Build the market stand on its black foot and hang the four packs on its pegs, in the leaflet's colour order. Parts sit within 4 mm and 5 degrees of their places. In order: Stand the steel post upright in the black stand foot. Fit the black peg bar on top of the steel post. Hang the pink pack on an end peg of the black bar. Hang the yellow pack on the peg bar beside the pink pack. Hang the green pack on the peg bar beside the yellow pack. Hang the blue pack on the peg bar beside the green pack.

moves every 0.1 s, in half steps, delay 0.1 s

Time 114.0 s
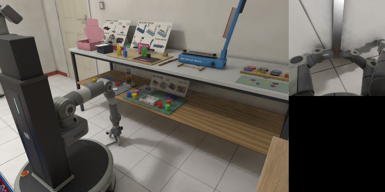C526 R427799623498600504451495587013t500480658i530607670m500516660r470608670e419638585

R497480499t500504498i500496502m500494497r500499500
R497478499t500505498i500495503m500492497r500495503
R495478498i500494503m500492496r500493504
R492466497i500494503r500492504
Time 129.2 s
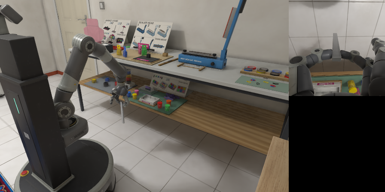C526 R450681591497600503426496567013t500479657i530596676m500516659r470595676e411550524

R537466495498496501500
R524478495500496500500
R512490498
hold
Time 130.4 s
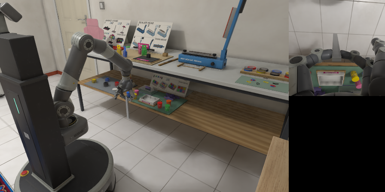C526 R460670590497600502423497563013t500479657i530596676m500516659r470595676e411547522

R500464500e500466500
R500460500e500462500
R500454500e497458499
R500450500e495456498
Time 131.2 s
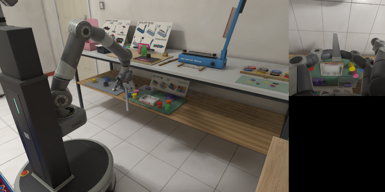C526 R460650590498600502423497563013t500479657i530595676m500516659r470595676e410528522

R500462500e503460501
R499458498e502458499
R499456498e500458500
R500456500e498458501
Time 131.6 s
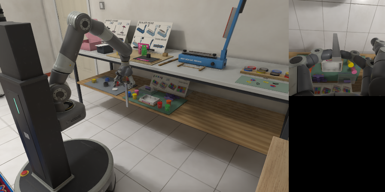C526 R460642589497600502423497563013t500479657i530595676m500516659r470595676e410522522

R500460500e501460502
R500458500e500460500
R500460500e500460500
R500460500e500460500
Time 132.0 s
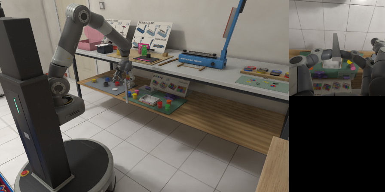C526 R460632589497600502423497563013t500479657i530595676m500516659r470595676e410510522

R498462501e503460501
R500458500e500458500
R500458500e500458500
R500454500e500458500
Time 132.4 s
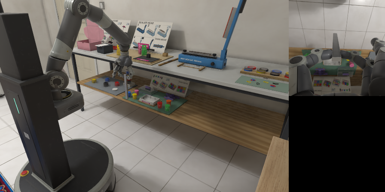C526 R460624590497600502423497563013t500479657i530595676m500516659r470595676e410503522

R500458500e500458500
R500456500e500458500
R500458500e500458500
R500456500e500458500
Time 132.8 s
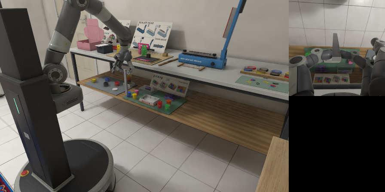C526 R460613590497600502423497563013t500479657i530595676m500516659r470595676e410492522

R500460500e500458500
R500458500e500458500
R500456500e500458500
R500458500e500458500
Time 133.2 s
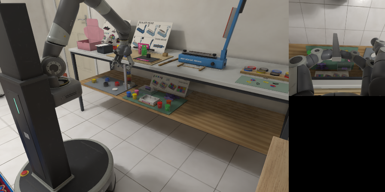C526 R460605590497600502423497563013t500479657i530595676m500516659r470595676e410485522

R500460500e500460500
R500460500e500460500
R500460500e500460500
R500458500e500460500
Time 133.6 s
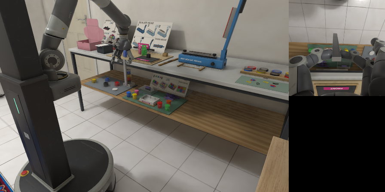C526 R460595590498600502423497563013t500479657i530595676m500516659r470595676e410473522

R500460500e500460500
R500458500e500460500
R499460498e500460500
R500460500e500460500
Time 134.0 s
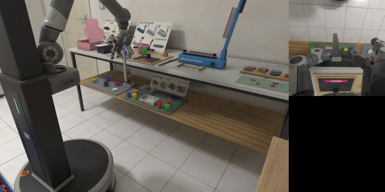C526 R460586590497600502423497563013t500479657i530595676m500516659r470595676e410464522

R500460500e500460500
R500458500e500460500
R500460500e500460500
R500466500e503462503
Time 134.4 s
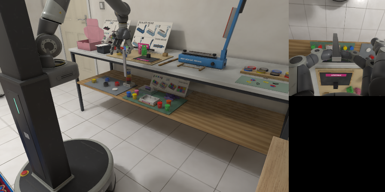C526 R460577590497600502423497563013t500479657i530595676m500516659r470595676e410455522

R500474500e506464504
R500480500e503474503
R500486500e500486500
R500492500e499494498
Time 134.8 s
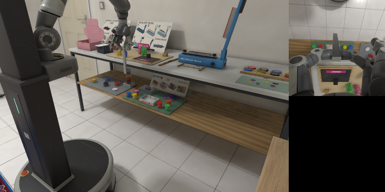C526 R460573590497600502423497563013t500479657i530595676m500516659r470595676e411450523

R500494500
hold
hold
hold
R500494500
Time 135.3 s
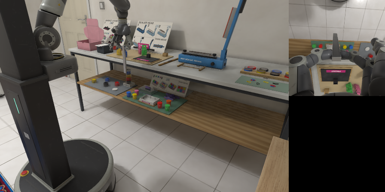C526 R460573590497600502423497563013t500479657i530595676m500516659r470595676e411449522

R500484500e500486500
R500470500e501468502
R500456500e500458500
R500448500e497456497
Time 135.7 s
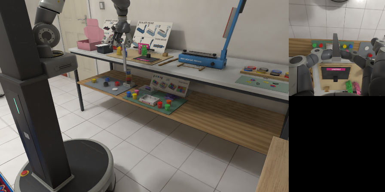C526 R460566590497600502423497563013t500479657i530595676m500516659r470595676e411444522

R500448500e495458498
R499456498e498460501
R499462498e501460502
R500460500e503460501
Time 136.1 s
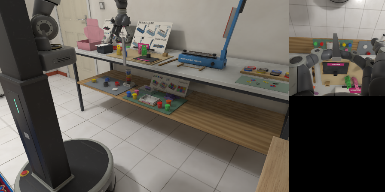C526 R460556589498600502423497563013t500479657i530595676m500516659r470595676e410434522

R500458500e500460500
R500460500e500460500
R500460500e500460500
R500460500e500460500
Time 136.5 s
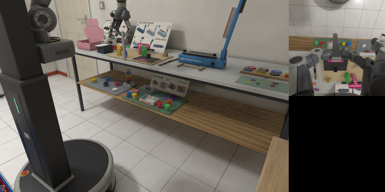C526 R460548590497600502423497563013t500479657i530595676m500516659r470595676e410428522

R500466500e503462501
R500480500e506470504
hold
hold
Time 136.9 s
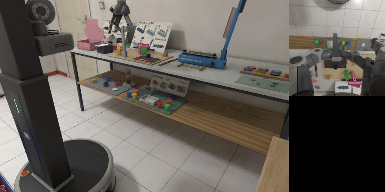C526 R460543590497600502423497563013t500479657i530595676m500516659r470595676e411420522

hold
hold
hold
R500498500 B503500500
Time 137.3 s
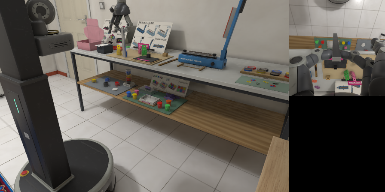C526 R460543590497600502423497563013t500479657i530595676m500516659r470595676e411419523

B511500500
B524500500
B536500500
B547500500
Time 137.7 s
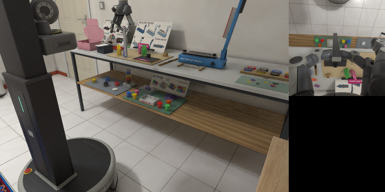C526 R464542595498600502423497563013t500479657i530595676m500516659r470595676e414419527

B555500501
B559500501
B561500500
B560500500
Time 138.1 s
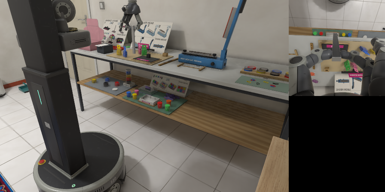C526 R480543619497600502422497563013t500479657i530595676m500516659r470595676e431419551

B556500501
B549500501
B539500500
B527500500
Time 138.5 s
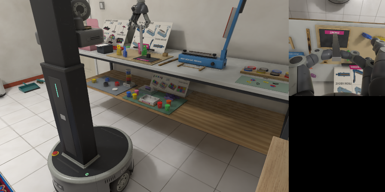C526 R491543635497600502422497563013t500479657i530595676m500516659r470595676e441419566

B514500500
hold
hold
hold
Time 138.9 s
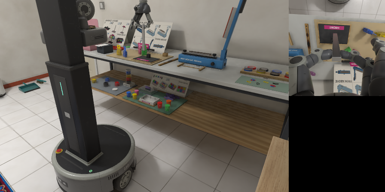C526 R494542639497600502422497563013t500479657i530595676m500516659r470595676e446419572

hold
R512504510
R523508521
R534514532501500502500
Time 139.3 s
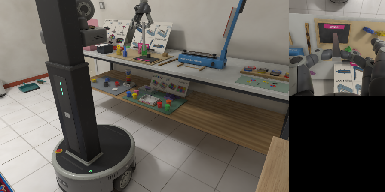C526 R496543641498600502422497563013t500479657i530595676m500516659r470595676e447420573

R539518536501502502500
R533520530t500512495m500479487
R524520523
R513520512
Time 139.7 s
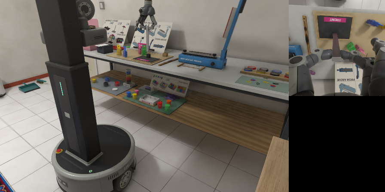C526 R504548649496600502423496564013t500479657i530595676m500516659r470595676e456427580

R506518504
hold
R500502500
hold
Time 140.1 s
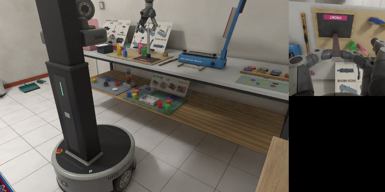C526 R504550649496600502423496564013t500479657i530595676m500516659r470595676e457428581

hold
hold
R497502499
R497506497
R499510498
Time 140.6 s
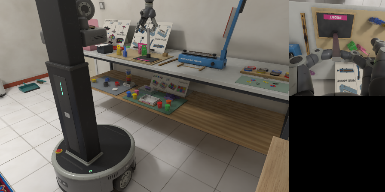C526 R504551649497600502423496564013t500479657i530595676m500516659r470595676e457428581

R500510500
R500510500
R499510498
R499510498
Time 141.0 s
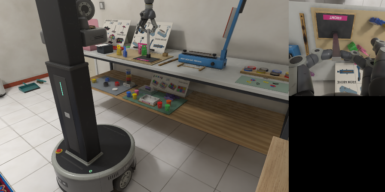C526 R504553649497600502423496564013t500479657i530595676m500516659r470595676e458429581

R500508500
R501508502
R500510500
R500510500
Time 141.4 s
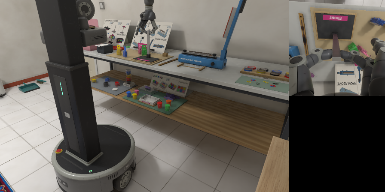C526 R504556649497600502423496564013t500479657i530595676m500516659r470595676e459430582

R500510500501500502500
R500508500
R500508500
R500510500
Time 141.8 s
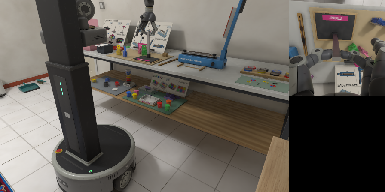C526 R504558649496600502423495564013t500479657i530595676m500516659r470595676e460431582

R500510500
R500510500
R498508501
hold
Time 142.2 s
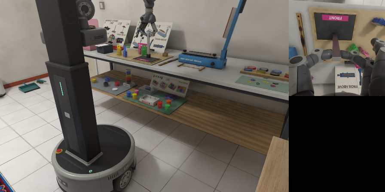C526 R504560649496600502423495564013t500479657i530595676m500516659r470595676e461432583

hold
hold
R499502498t500508499i500501499m500482491r500501500
Rt500495512i500509495m500499509r500509496
R500502500t500466523i500517491m500535523r500517491
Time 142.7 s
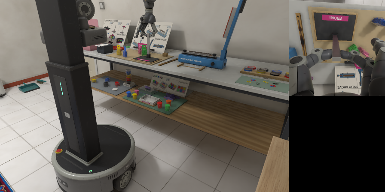C526 R504560649496600503423495564015t500478660i530597675m500516661r470597675e461432583

Rt500437518i500523486m500564520r500517490
Rt500437508i500519487m500569508r500516489
Ri500514489r500515489
Rt500480495i500508493m500520495r500512491
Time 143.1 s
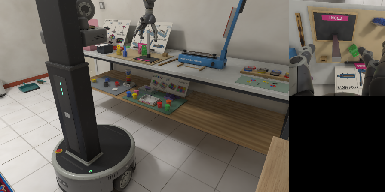C526 R504561649496600502423495564136t500420680i530618662m500579681r470615664e461432583

Rt500493497
Rt500496498
R500492500t500503499m500495500
R500468504
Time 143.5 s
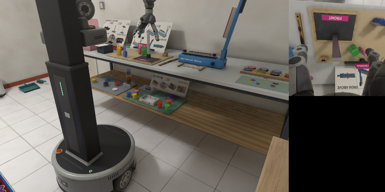C526 R504561649496600502423495564152t500408676i530624657m500590678r470623658e461432583

R498452518
R492460546499500498500t500502500i500500501m500496501r500501499
R487484578t500500499m500500499r500502498
R485510608497500499500t500502501m500496501r500501499
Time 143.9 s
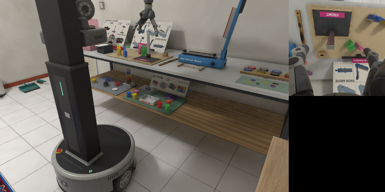C526 R503552656497600503423496564148t500413676i530625656m500584679r470623659e458430584

R483526626t500500499m500501500r500503497
R479534632499498496500m500501500
R479534632m500502499
R480532629500500496500i500500499
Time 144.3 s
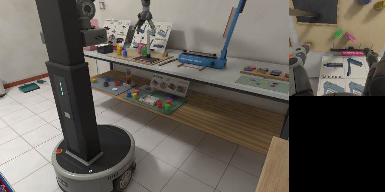C526 R499558683497600500423498563147t500413676i530624657m500584679r470622659e460443601

R482536622500500496500
R484550604t500500501i500501499
R487560580
R495556544
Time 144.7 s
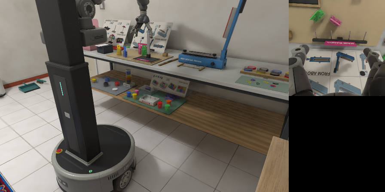C526 R494569710499600499423500564148t500413676i530625656m500584678r470622659e458469624

R500544517
R503524503
hold
hold
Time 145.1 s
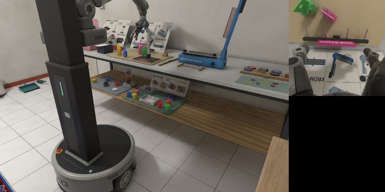C526 R494575712500600500423500563148t500413676i530625657m500584678r470622659e458474626

R499502498
R499516498
R500532500
R500542500
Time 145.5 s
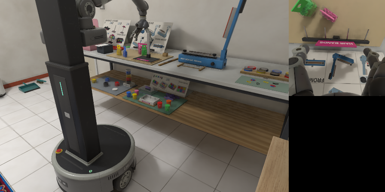C526 R494579712500600500423500563148t500413676i530625657m500584678r470622659e458476626

R500542500499498498500
R500532500
R500520500500500500500
R502508499
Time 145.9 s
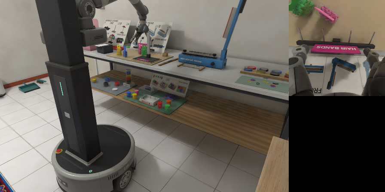C526 R494586712500600500422500563148t500413676i530625657m500584678r470622659e459480628

hold
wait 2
Rt500505499m500495500r500502498
hold
Rm500495500
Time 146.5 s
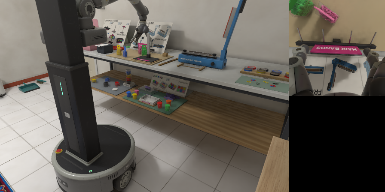C526 R494586712500600500422500563146t500414676i530625657m500583678r470622659e459480627

Rt500503500m500495500r500503497
Rt500503500m500495500
Rt500503500m500495500
Rt500503500m500495500
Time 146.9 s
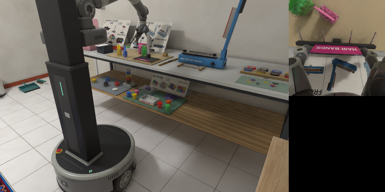C526 R494586712500600500422500563132t500420676i530625657m500575678r470621660e459480627

Rt500503500m500495500
Rt500504500m500499500
Rt500502501i500499501m500495501
Rt500507502i500494505m500486502r500501499
Rt500512503i500493506m500477502r500497503
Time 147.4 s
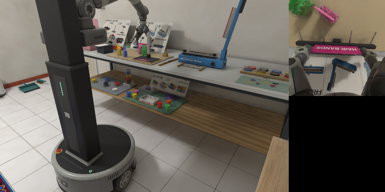C526 R494586712500600500422500563127t500422676i530625657m500573678r470621660e459480627

Rt500514503i500493506m500476502r500493505
Rt500516502i500492506m500475501r500492506
Ri500492506r500492506
Ri500492506r500492505
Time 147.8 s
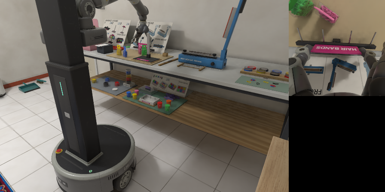C526 R494586712500600500422500563124t500423676i530617664m500571678r470614666e459480627

Ri500492505r500493505
R500490500i500492505
R500470500i500493504r500496502
R500442500i500493504r500501499
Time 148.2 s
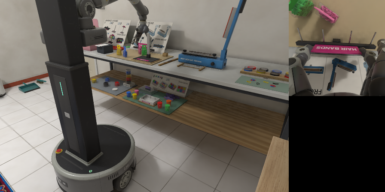C526 R494585712500600500422500563124t500423676i530606671m500571678r470607671e458478627

R499416498
R501396487i500495502r500498501
R505382474
R507384450i500497501
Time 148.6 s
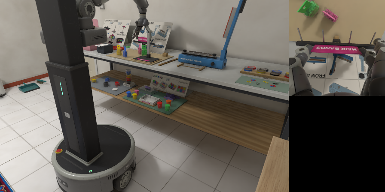C526 R494569711500600500422500563124t500424676i530600674m500571678r470606671e457469624

R511404421i500496501r500497502
R515422398
R517430387
R517434382496500501500
